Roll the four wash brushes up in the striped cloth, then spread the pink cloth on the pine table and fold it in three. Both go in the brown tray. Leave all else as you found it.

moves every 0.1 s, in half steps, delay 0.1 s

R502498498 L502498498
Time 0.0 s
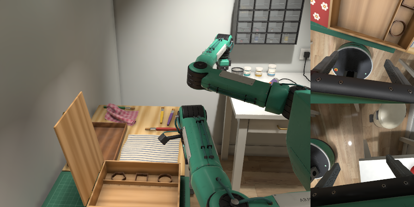C526 R581662635500600499499501600110e541620553 L521670454500600500500500600110e529624361

hold
R504496503502502500500
R509494508504504501500e501510504
R514490514508508499500e503520509
R517488523512512500500e504532513
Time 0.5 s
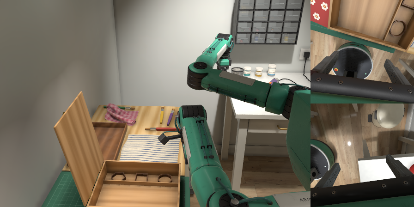C526 R582661636500600502502498600110e541622554 L521670454500600500500500600110e529625361

R520482529516514501500e506536515
R523478534518516501500e511538522
R526472541522518500500e513542522 Le500500502
R527466545524518500500e516548525 Le500502502
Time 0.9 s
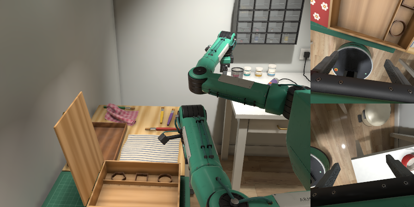C526 R587657644502599515514485598110e543629558 L521670454500600500500500600110e529624361

R527456549528518500500e520554527
R524448552532520501500e525556532
R520440552534518501500e531564533
R514432551538514500500e537564536
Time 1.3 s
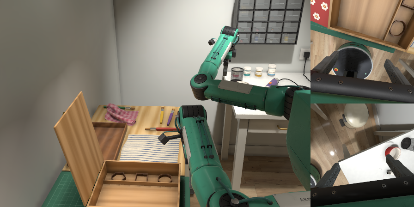C526 R591648655505593535527465590110e549641565 L521670454500600500500500600110e529625361

R508422550540512500500e543562537
R497416546540508500500e550564540
R482412540540504500500e556560541
R464412533540498500500e560556540
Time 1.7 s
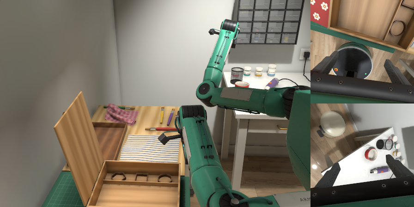C526 R591631665509580560532441574110e559653573 L521670454500600500500500600110e529624361

R446412524539492498500e566552541
R427418511537486496500e570544542
R402420492536474492500e575538540
R374414462536456479500e575524540
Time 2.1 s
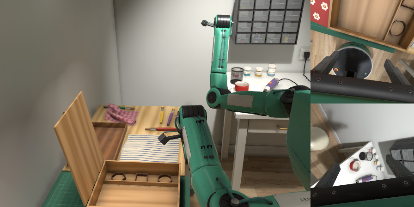C526 R575614668505561579523422558110e574662582 L521670454500600500500500600110e529624361

R357408431536438465500e570502542
R366416428536440463500e578486547
R394440457531456481500e595470554
R419468489520472501500e605460553
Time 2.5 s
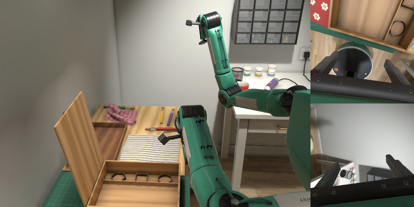C526 R548598656485541590486409539110e591660592 L521670454501600500500500600110e529625361

R431486503510480514500e606448547
R433498499503484517500e599436540
R433508491495486517500e588422532
R435520486489486517500e577414525
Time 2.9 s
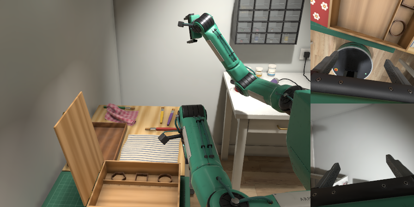C526 R533598656471536589490407535110e611647601 L521670454500600500500500600110e529624361

R438528482483488516500e566404517
R443536477479492515500
R450540474475498514500e532396501
R454544470471502514500
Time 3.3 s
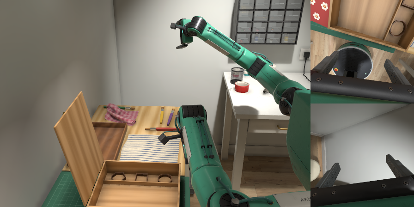C526 R520606653463544582498412547110e622627603 L521670454500600500500500600110e529624361

R458544469472504512500e512390488
R463544468472508512500e501402482
R467544466472510512500e487406478
R471542467472514512500e480412474
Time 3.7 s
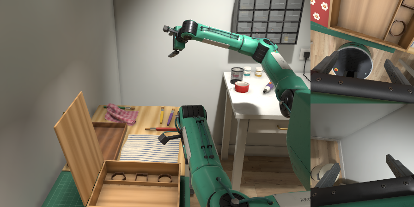C526 R512617647464557574508423563110e623606599 L521670454500600500500500600110e529624361

R477538468474516512500e474422474
R479536468476516510500e470428471
R480532471480516509500e466438470
R482530471483518507500e462448472
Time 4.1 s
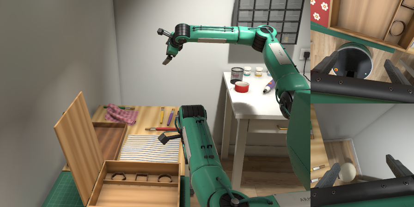C526 R506625641468566568521435573110e617591594 L521670454500600500500500600110e529624361

R486528473483516507500e464456474
R487522478485514508500e467462477
R491518480489514506500e469470479
R493516483491512505500e471478481
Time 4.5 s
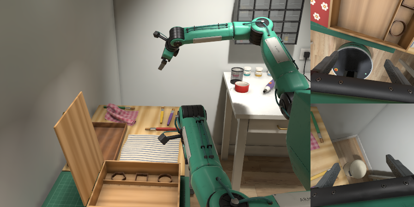C526 R503632636473572564534445576110e611582589 L521670454500600500500500600110e529624361

R494512485493508503500e476484484
R496504489495504503500e483490489
R499500494498502502500
hold
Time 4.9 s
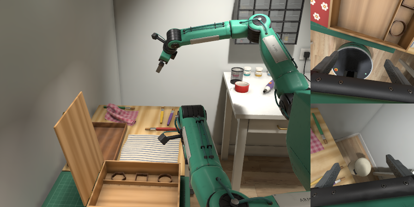C526 R502633634474574562537448577110e608580586 L521670454500600500500500600110e529624361

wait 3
R505496497
R505494495
hold
hold
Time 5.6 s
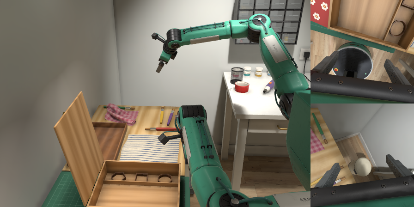C526 R502633634474574562537448577110e609580586 L521670454500600500500500600110e529624361

hold
B501499500
R504496499 B503493499
B506484497
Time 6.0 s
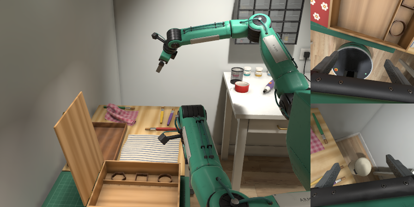C526 R502632634474574563537448577110e608580587 L520670454500600500500500600110e529624362

B511474495
B515466493
B518457491
B520450490
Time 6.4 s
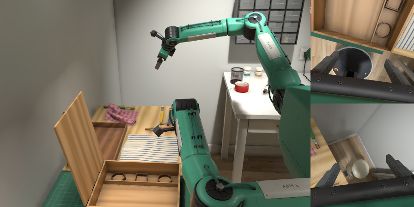C526 R500633651475574563539448576110e605580602 L515670471500600500502500600110e522625378

B523444489
B525440488
B527436488
B528434487
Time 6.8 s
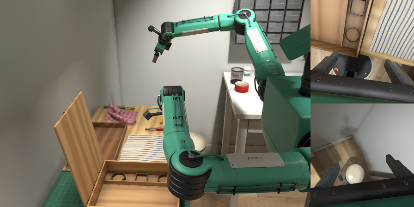C526 R497633680477574564541448575110e601580627 L506670500500600500505500600110e509624406

B527434487
R503496496 B526435487
B526438488
B525442489
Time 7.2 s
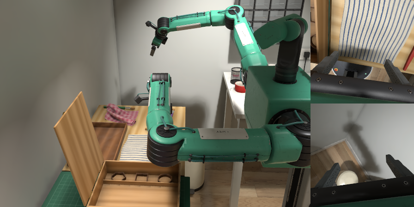C526 R494633716480574564545448573110e597580656 L496670535500600500509500600110e497624438

B522448490
B519455491
B515462492
B512471494
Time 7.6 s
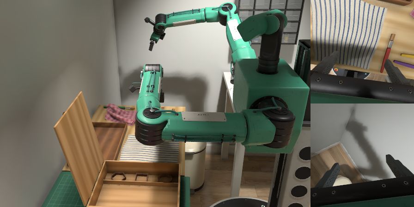C526 R493633736481574565546448572110e594580676 L491670555500600500511500599110e489624461

B508480496
B504490498
hold
hold
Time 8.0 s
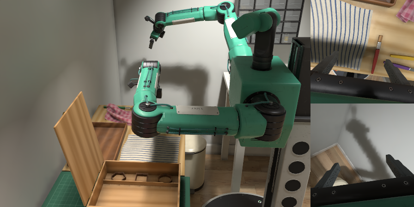C526 R493633742482574565547448572110e594580682 L490670561500600500512500599110e487624467

hold
hold
R502500500
hold
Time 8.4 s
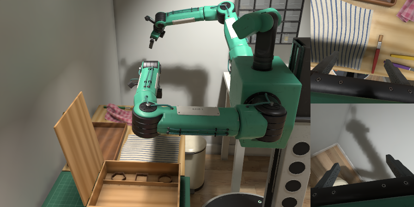C526 R493633742482574565547448572110e593580682 L490670561500600500512500599110e487624468

R509496497500500500500
R514500498498500498500
R522508502497498495500
R530512503497498495500
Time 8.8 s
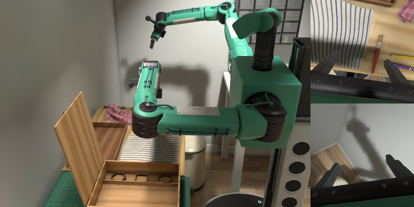C526 R496634742483575564545448573110e595580682 L490670561500600500512500599110e487624468

R538516502495498495500
R543518499493498493500
R547524495491496491500
R550532494490494488500
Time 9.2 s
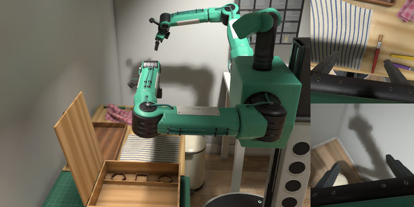C526 R504638742485579560541450576110e602584684 L490670561500600500512500599110e487624468

R552538492488494488500
R553546486488492488500
R550550478486488488500e538536514
R546554469482486487500e534546518
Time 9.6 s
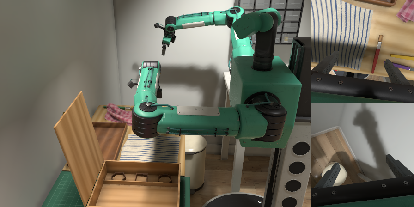C526 R514648740488585552532454583110e611590687 L490670561500600500512500599110e487624468

R541558460480484485500e532550517
R534564453480480485500e525556518
R527564444480476487500e523560518
R519564434480472489500e518562517
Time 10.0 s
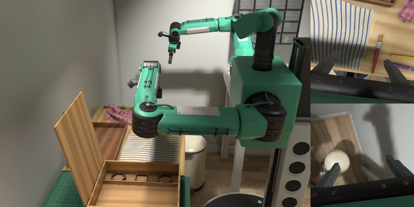C526 R521661731491592538515464592110e617600690 L490670561500600500512500599110e487625468

R510560425480468489500e514564516
R503558417480464489500e503568517
R496552410480462489500e493572517
R489546403480460489500e485570516
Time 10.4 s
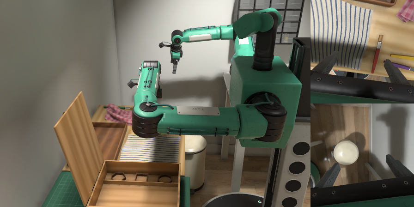C526 R522674715491597521489478597110e620613693 L490670561500600500512500599110e487624468

R484538398481456491500e482564513
R482530398483454491500e472558512
R480520398487452494500e466554511
R480514398489452494500e464546508
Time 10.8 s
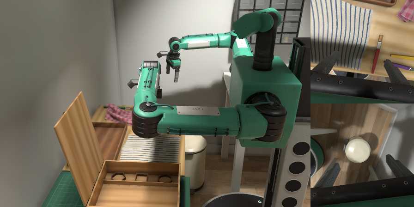C526 R518681694492599507456491589110e615624695 L490670561500600500512500599110e487624468

R482508400490452496500e460540508
R483502402491452494500
R485494406493452495500
R488490413496454497500e455526503
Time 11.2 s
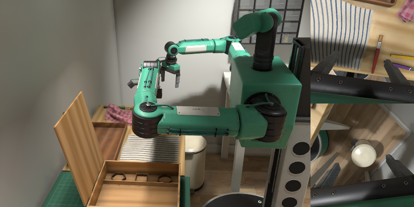C526 R514682674495600499428498569110e607632697 L490670561500600500512500599110e487625468

R492488422498456498500
R495486428498458498500 L503498496
R496486435500460498500
R497484443502464498500e458508499
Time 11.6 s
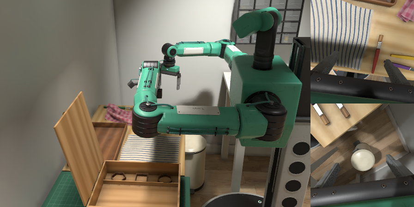C526 R512679659498600497410499544110e598637696 L490670561500600500512500599110e487624467

R500484451502468498500e464484500
R503482458502472498500e472474500 Le502502502
R504486464502476498500e476484500
R502488472502480498500e476494498
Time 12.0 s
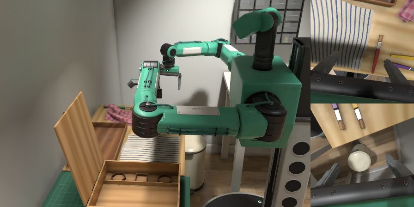C526 R512677650499600499403500524110e592634696 L490670561500600500512500599110e487624468

R503492478502486498500e482496499
R503492484502490500500
R502494490500494500500
hold
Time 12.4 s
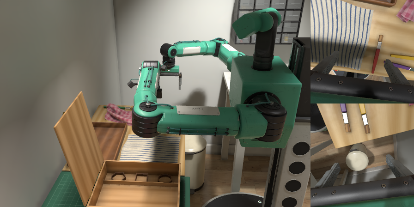C526 R512676647500600500401500516110e590633696 L490670561500600500512500599110e487624468

R503498496
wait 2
R499502482502500500472 L501490468500528500460
R496506463 L500482435500558500460
R493510442 L497476402500572500460
